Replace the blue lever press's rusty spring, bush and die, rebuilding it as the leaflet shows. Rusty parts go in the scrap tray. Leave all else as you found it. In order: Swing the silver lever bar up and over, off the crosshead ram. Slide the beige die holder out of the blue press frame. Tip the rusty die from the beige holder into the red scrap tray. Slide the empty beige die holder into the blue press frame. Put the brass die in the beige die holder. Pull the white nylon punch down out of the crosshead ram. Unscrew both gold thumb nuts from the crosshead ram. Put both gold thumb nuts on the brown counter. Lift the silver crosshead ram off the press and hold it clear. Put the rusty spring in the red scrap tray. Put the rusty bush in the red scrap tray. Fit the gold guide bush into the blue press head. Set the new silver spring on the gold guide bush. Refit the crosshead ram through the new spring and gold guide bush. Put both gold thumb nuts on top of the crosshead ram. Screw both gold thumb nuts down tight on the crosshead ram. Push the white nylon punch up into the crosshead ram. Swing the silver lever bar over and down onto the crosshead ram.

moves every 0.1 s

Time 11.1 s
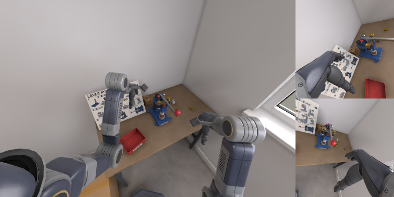C545 R559619317500600500518500598096t515488623i521606624m504606625r487607622l472604602e559634255 L477618365500600500482500402096t515512623i521394624m504394625r487393622l472396602e458625292 E510545

R500499499 L500499499
B501498502
B504492508
R500500499 B509483516
B514475524
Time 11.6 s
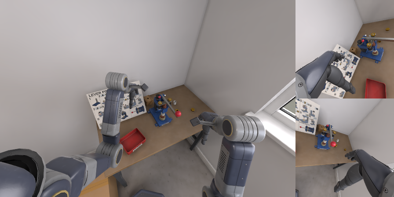C545 R560618318501600500518500598096t515488623i521606624m504606625r487607622l472604602e560634255 L478618366500600500482500402096t515512623i521394624m504394625r487393622l472396602e459625293 E510545

B519468532
L504500500 B523461539
B526455545
B529450549
B532447553
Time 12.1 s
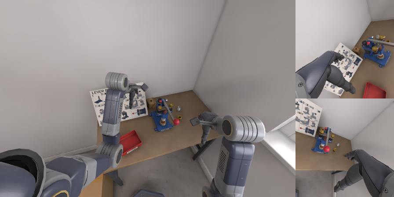C545 R559619318500600500518500598096t515488623i521606624m504606625r487607622l472604602e557634253 L477618366500600500482500402096t515512623i521394624m504394625r487393622l472396602e456625293 E510545

B534444557
B535442559
B536441560
B536441559
B534443558
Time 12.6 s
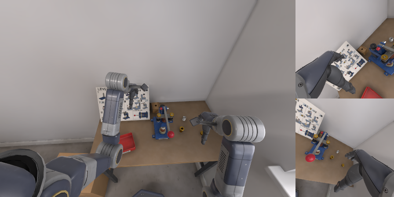C545 R559619318500600500518500598096t515488623i521606624m504606625r487607622l472604602e556634253 L477618366500600500482500402096t515512623i521394624m504394625r487393622l472396602e455625292 E510545

B532445555
B530449551
B528453547
B524459541
B520466535
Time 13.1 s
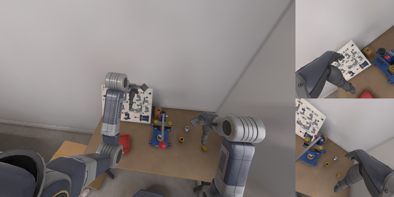C545 R559619317500600500518500598096t515488623i521606624m504606625r487607622l472604602e558634255 L476618365500600500482500402096t515512623i521394624m504394625r487393622l472396602e457625292 E510545

B516473527
B511480520
B506488512
hold
hold
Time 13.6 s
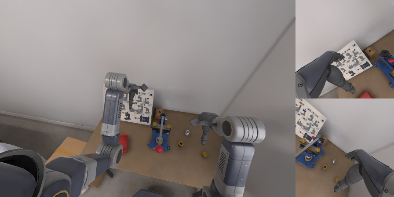C545 R559619317500600500518500598096t515488623i521606624m504606625r487607622l472604602e558634255 L476618365500600500482500402096t515512623i521394624m504394625r487393622l472396602e457625292 E510545

hold
hold
hold
hold
hold
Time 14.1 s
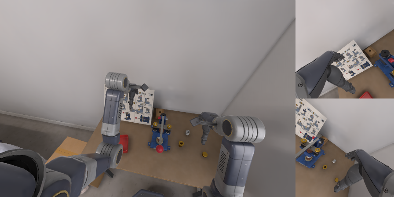C545 R559619317500600500518500598096t515488623i521606624m504606625r487607622l472604602e559634255 L477618366500600500482500402096t515512623i521394624m504394625r487393622l472396602e458625292 E510545

hold
hold
hold
R500501499 L500501499
R500506499e500506501 L500506499e500506501
